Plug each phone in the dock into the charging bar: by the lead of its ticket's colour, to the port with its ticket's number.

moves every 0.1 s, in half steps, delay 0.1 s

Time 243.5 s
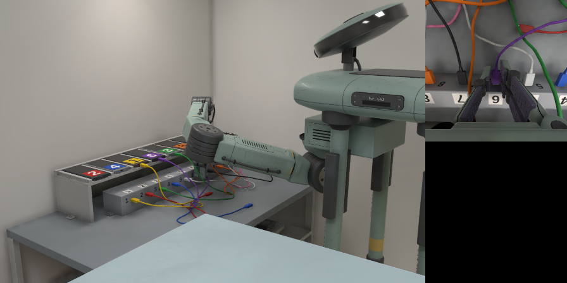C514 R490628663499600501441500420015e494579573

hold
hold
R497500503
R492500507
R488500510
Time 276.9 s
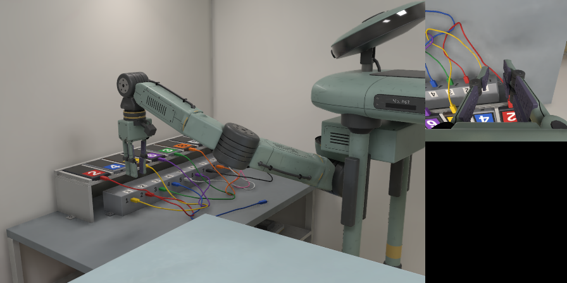C514 R449600581499600499424499435026e517572528

R571522530500540498500e513516468
R573522530500540498500e515514470
R571520530500540498500e520494476
R571520532500540498500e521488478
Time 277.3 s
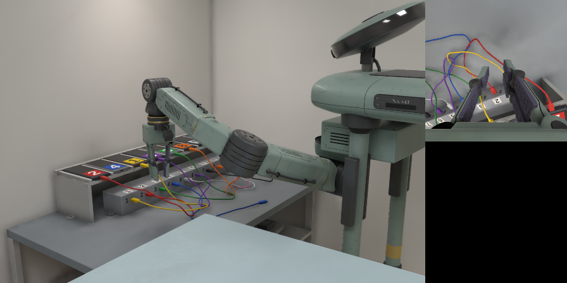C514 R465605587499600499408499460026e520573522

R573520530500538498500e514500481
R571522530500538498500e507512485
R571522532500540498500e503516488
R571520530500540498500e498520491
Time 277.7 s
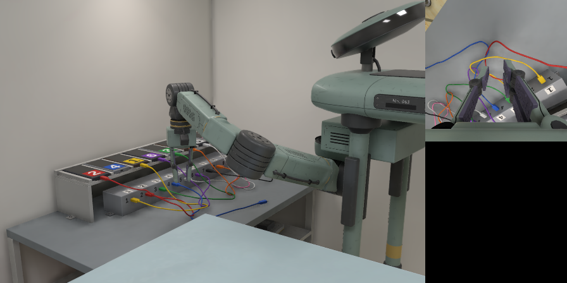C514 R478609593499600499401499485026e523574519

R571522530500538498500e497518493
R569522529500538498500e496512499
R571520530500538498500e498504500
R571520530500538498500e506484501
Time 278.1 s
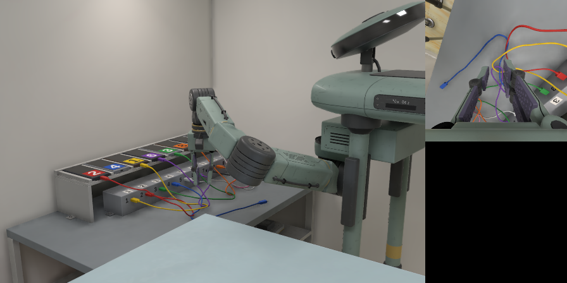C514 R496614601499600500402499519026e522577517

R571520530500538498500e503484505
R571520530500538498500e492500510
R569520531500538498500e483510515
R567522531500538498500e479512520
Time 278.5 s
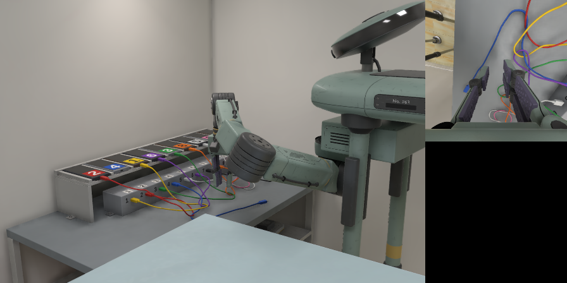C514 R512619607499600500411500546026e521575520

R569522529500538498500e478510524
R571520530500538498500
R571522530500540498500
R567524529500538500500
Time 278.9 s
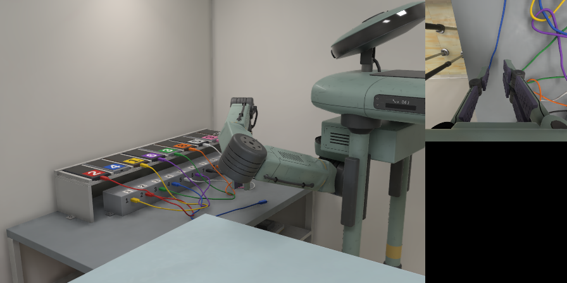C514 R527624614500600500429500570026e515578527

R554530524500530500500e476506534
R541534517500522498500e482508525
R521522509502512498500
hold
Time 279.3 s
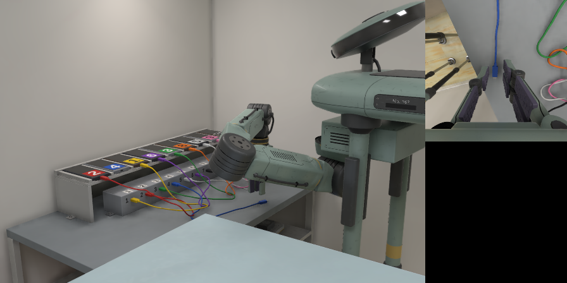C514 R538630618500600499444500583026e512578532

R502500500
R500500500
R500504500
R500520500
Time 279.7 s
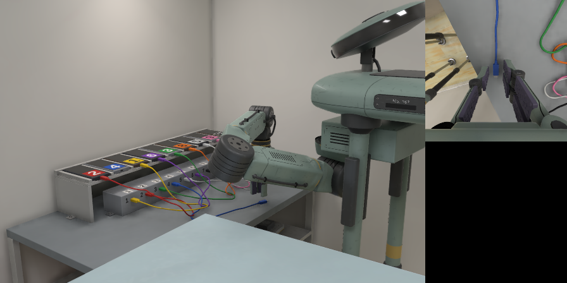C514 R539630618500600500445500584026e511579532

R500536500498502500500
R500534500
R500524500500500500500
R500514500
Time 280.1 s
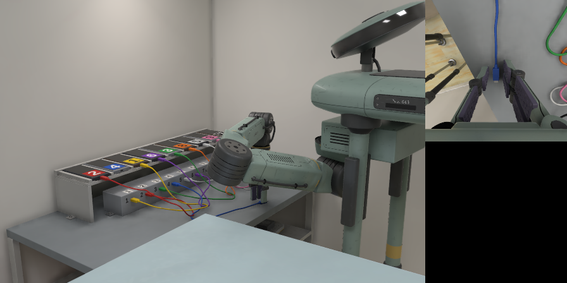C514 R539636618500600499446501584026e510582533

R500504500
hold
R500500500500500500474
R500500500
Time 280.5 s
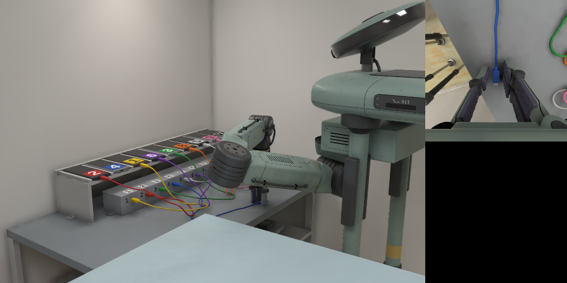C514 R539638618500600500446500584026e510583533

hold
hold
hold
hold
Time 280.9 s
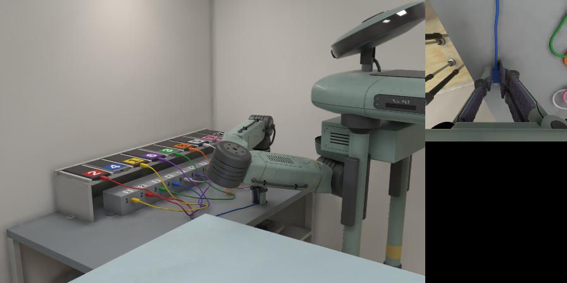C514 R539638618500600500446500584012e510583533

hold
hold
R498472500500498500500e507480497
R496442499500494500500e511468494
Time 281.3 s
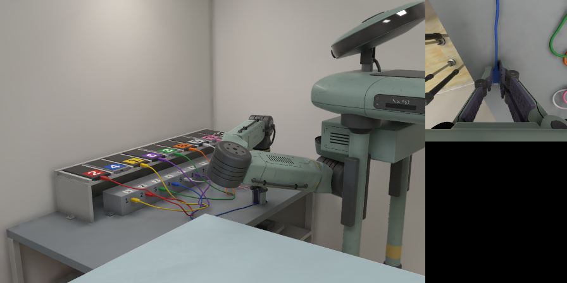C514 R539638618500600500446500584012e510583533

R487430493500482500500e517466487
R474436486500470500500e523470476
R456452476500464500500e528480463
R444468467500462500500e532490458
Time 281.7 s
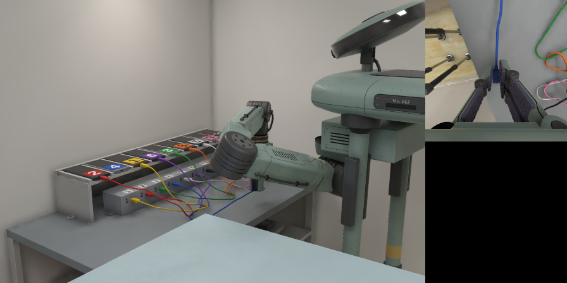C514 R534623616500600500433500574012e516575527

R438478466500464500500e529496459
R434480465500462500500e528496463
R435482468500464500500e525494471
R437480468498464502500e522492474
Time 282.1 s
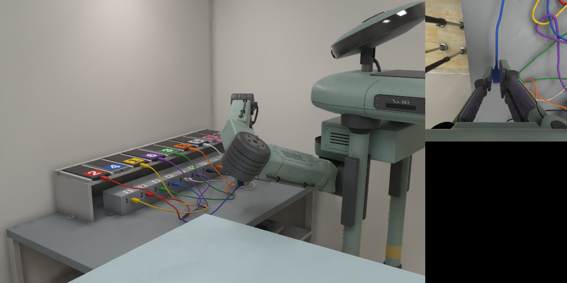C514 R520618609501600501415500552012e522575519

R435480468498464502500e521490480
R433480469500464502500e520488484
R432480473500464500500e514486491
R432480475500462500500e509488496
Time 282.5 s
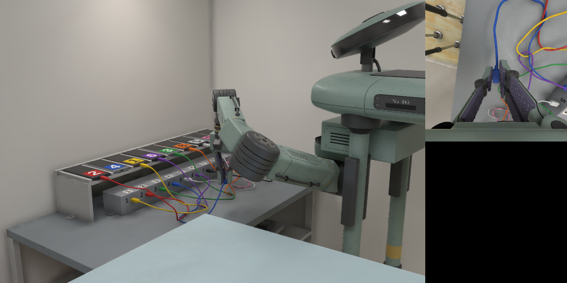C514 R506614602501600500404500527012e526572516

R431482479500464502500e505486503
R430482483500464502500e502482509
R427484486500464502500e495484515
R426490492500464502500e490488520
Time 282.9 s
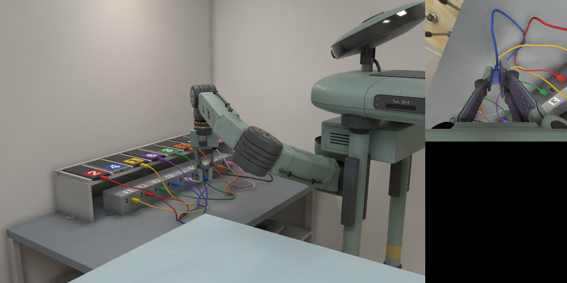C514 R492610598501600501400501502012e526570517

R425492496500464502500e486488526
R424492500500464502500e484488529
R423492504500462502500e480488535
R425492506500462502500e478490538
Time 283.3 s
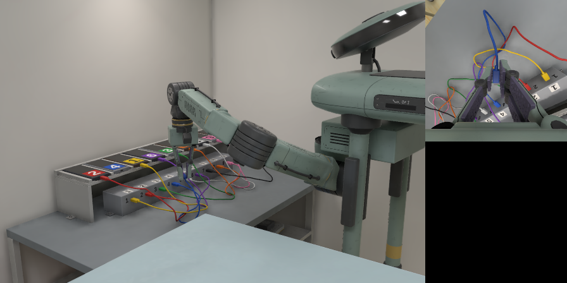C514 R474608597501600500404501471012e522567524

R425492508502464502500e475494542
R424494510502464502500e474496546
R426494511500464502500e473498551
R428494513500464502500e474498556
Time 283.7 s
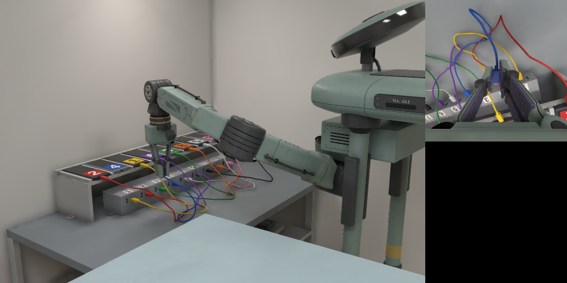C514 R459606598501600501415501448012e517566532

R427494515500464502500e473500562
R427496517500464502500e472504566
R438504523500472502500e474510562
R449510526500480502500e480514557
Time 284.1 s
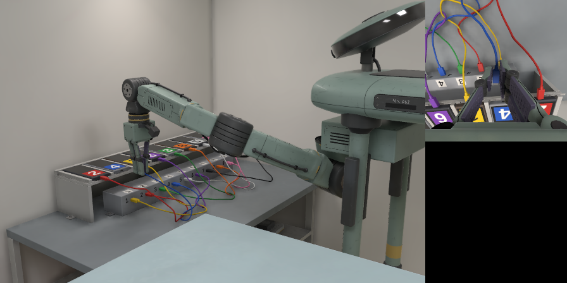C514 R443605601501600501432501427012e511566546

R470510518500488502500
hold
hold
hold
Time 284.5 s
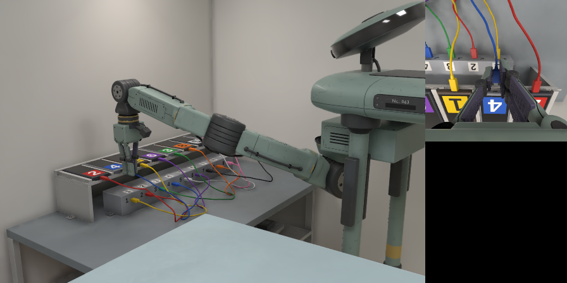C514 R436606604500600500440500420012e508568554

R495500505
R490500510
R489500512500498500500
R489500512
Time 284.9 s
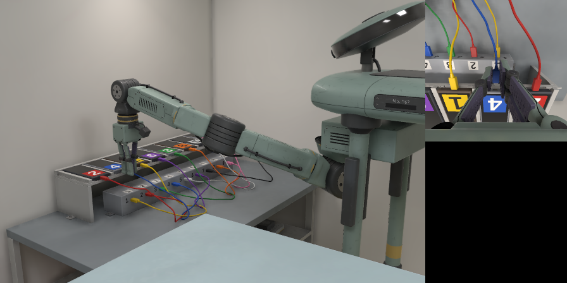C514 R435606605500600501440500420012e507569557

R490500510
R492500509
R492500507500500502500
R490500508
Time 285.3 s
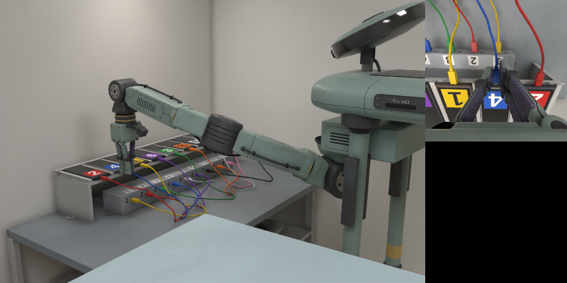C514 R433606607500600500441500420012e506570560

R488500510
R488500510
R490500508
R492500507
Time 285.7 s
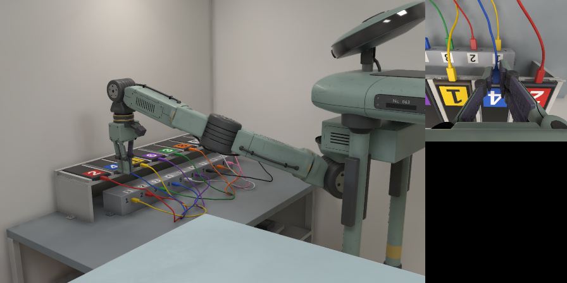C514 R431606608500600500441500420012e506570564

R498500502
R505500497
hold
R505500497
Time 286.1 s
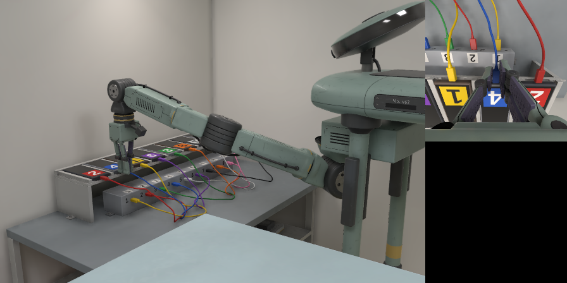C514 R432606608499600500440499420012e506570561

hold
hold
R500500498500500498510
hold
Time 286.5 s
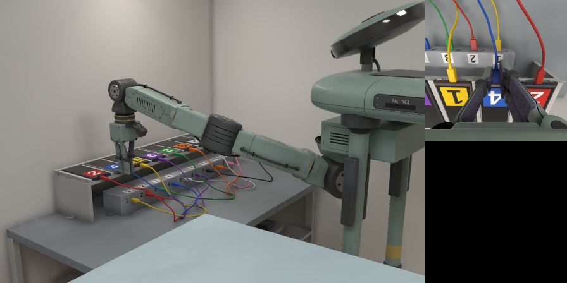C514 R432606608499600501441500420012e506570560

hold
hold
hold
hold
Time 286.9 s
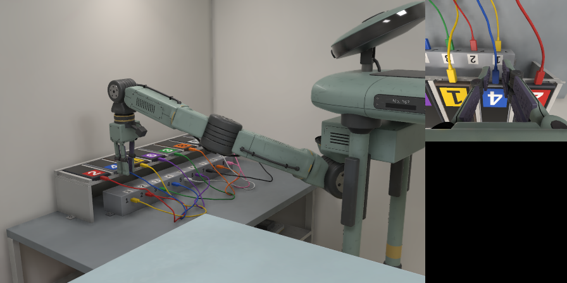C514 R432606607499600501441500420022e506570560

R509478494
R517460489
R512470492
Re498506498
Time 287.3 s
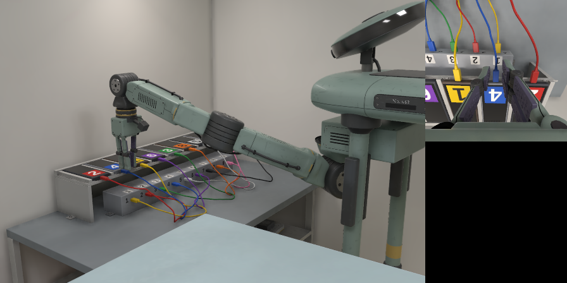C514 R434601606499600501441500420022e507567559

R500502500500500500528e492518498
R517486485e501506476
R542462468
R557454455
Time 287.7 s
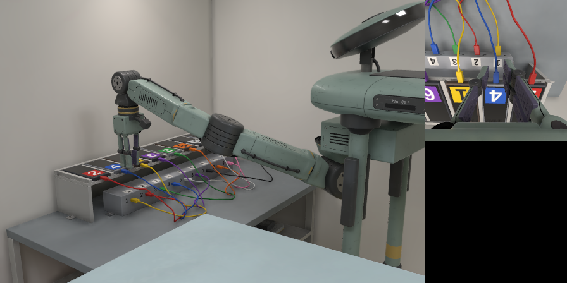C514 R439597603499600501441500420034e508568553

R561460452
R556470457e532480437
R547476463
R530486476
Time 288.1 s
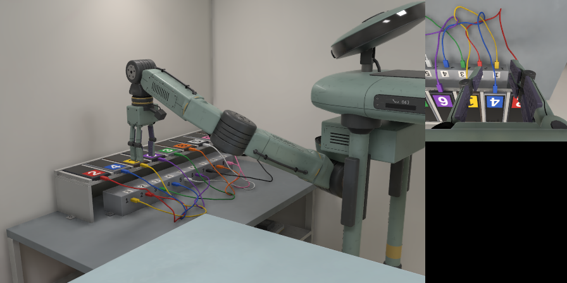C514 R451590593498600501441500419050e515564539

R512496492
hold
hold
hold
